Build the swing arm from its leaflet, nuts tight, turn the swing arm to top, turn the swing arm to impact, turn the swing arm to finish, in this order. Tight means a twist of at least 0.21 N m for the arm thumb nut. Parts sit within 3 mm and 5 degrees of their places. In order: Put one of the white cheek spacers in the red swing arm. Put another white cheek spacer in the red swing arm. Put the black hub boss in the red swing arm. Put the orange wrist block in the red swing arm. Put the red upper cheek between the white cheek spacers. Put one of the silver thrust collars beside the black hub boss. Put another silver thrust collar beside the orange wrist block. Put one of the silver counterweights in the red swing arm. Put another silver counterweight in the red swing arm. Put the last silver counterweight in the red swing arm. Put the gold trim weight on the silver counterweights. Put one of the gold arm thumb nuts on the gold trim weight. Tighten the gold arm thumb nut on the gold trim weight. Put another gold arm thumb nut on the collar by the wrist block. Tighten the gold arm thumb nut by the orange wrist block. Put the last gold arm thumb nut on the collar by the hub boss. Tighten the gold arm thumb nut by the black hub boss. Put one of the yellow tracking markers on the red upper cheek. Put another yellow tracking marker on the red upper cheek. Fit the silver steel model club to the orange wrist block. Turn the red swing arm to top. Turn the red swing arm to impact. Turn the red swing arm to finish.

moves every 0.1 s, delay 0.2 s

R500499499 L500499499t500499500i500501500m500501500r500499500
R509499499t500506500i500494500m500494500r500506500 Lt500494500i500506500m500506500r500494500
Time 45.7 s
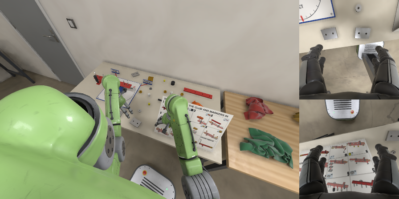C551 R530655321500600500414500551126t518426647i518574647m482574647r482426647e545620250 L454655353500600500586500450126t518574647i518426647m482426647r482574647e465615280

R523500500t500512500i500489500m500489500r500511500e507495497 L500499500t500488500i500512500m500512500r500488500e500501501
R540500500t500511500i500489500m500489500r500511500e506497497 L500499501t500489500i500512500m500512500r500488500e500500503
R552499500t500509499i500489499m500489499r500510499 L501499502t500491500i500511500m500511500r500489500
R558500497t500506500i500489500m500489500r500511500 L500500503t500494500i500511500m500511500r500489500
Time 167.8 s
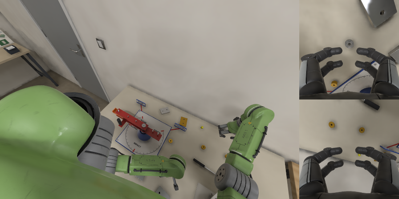C551 R621665315500600500402500520028t518478630i518522630m482522630r482478630e576617254 L532704270500600500401500485031t519523630i518477631m482477630r482523631e456626271

L500518499
L499513499
L499507500
hold
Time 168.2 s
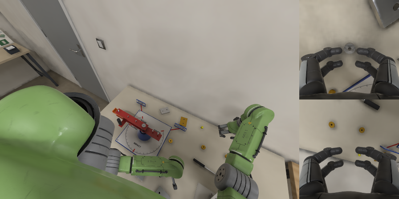C551 R621665315500600500402500520028t518478630i518522630m482522630r482478630e576617254 L532712270500600500401500485031t519523630i518477631m482477630r482523631e458629271

hold
hold
Lt500494500i500505500m500505500r500495500
hold
Li500505500m500505500r500495500
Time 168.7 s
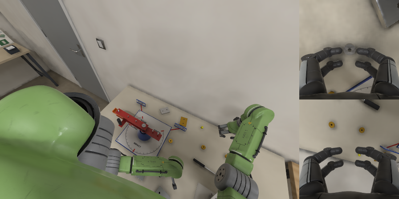C551 R621665315500600500402500520028t518478630i518522630m482522630r482478630e576617254 L532714271500600500401500485030t519523630i518477631m482477630r482523631e458629271

Lt500502500i500501500m500505500r500495500
L499500499m500505500r500495500
Li500500499m500505500r500495500
Lm500505500r500495500
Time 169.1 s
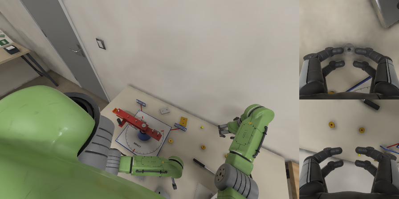C551 R621665315500600500402500520028t518478630i518522630m482522630r482478630e576617254 L532714271500600500401500485024t519520631i518480631m482483630r482517631e458629271

Lm500505500r500495500
Lm500505500r500495500
Lm500505500r500495500
Lm500505500r500495500
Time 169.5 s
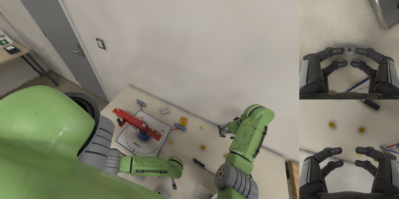C551 R621665315500600500402500520028t518478630i518522630m482522630r482478630e576617254 L532714271500600500401500485025t519521631i518480630m482490631r482510631e458629271

Lt500498500m500502500r500498500
Lt500494499i500505499m500503498r500496498
Lt500495500i500502501m500503500r500497500
Lt500497500i500501500m500501500r500499499
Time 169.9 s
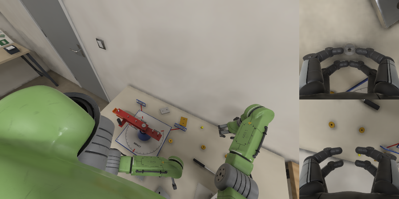C551 R621665315500600500402500520028t518478630i518522630m482522630r482478630e576617254 L532714271500600500401500485023t519519631i518480630m482493631r482507631e458629271

Lt500496498i500504498m500505497r500495497
Lt500496498i500505497m500506496r500494496
R499500500 Lt500495498i500507497
Lm500506497r500494497
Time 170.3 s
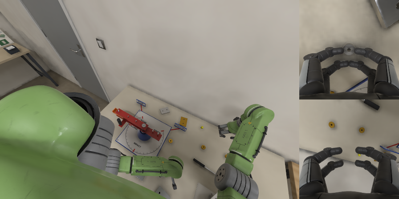C551 R621665315500600500402500520028t518478630i518522630m482522630r482478630e576617254 L532714271500600500401500485021t519518631i518480630m482494630r482506631e458629271

hold
R499499499 L499497500t500495498m500507497r500493497
L499486501t500494498i500508497m500507496r500492496
L500474505t500493497i500510496m500509495r500491495
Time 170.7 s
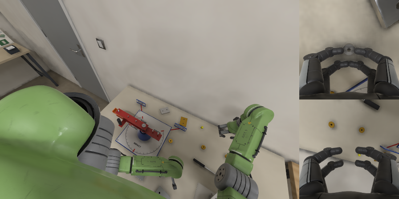C551 R621665315500600500402500520028t518478630i518522630m482522630r482478630e576618254 L532713271500600500401500485021t519518631i518480630m482494630r482506630e458629271

L504471522
L508473539t500492496i500511495m500511494r500489494
L511477549i500512494r500488493
L512478552
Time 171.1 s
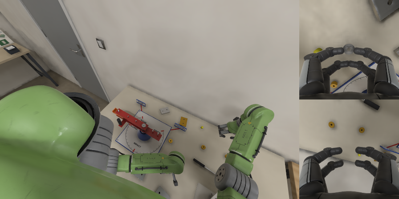C551 R621665315500600500402500520028t518478630i518522630m482522630r482478630e576618254 L534703279500600500401500485019t519517631i518481630m482494630r482506631e458627270

L511480553
L509479553
L505480553
L502479554
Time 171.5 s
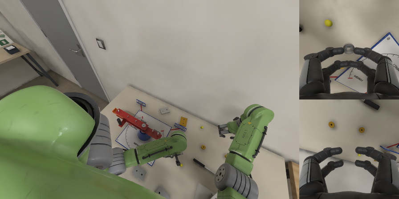C551 R621665315500600500402500520028t518478630i518522630m482522630r482478630e576618254 L538695298500600499401500485019t519517631i518481630m482494631r482505631e464626270

L498480554
L494481554
L488483553
L483484552
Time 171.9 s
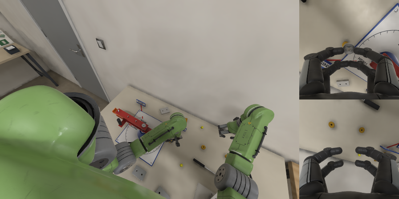C551 R621665315500600500402500520028t518478630i518522630m482522630r482478630e576618254 L537687322500600499401500485019t519517631i518481630m482494631r482505631e475624277

L477487550
L471488548
L465488544
L461488540e498499516
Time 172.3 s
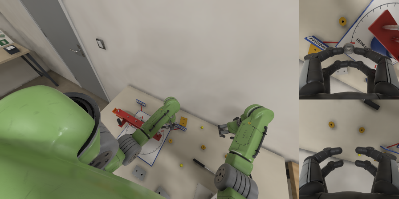C551 R621665315500600500402500520028t518478630i518522630m482522630r482478630e575618254 L530682341500600499401500485019t519517631i518481630m482494631r482505631e478622283

L457488535e495500513
L453488531e493499511
L450487526500499501500e491498509
L448488522
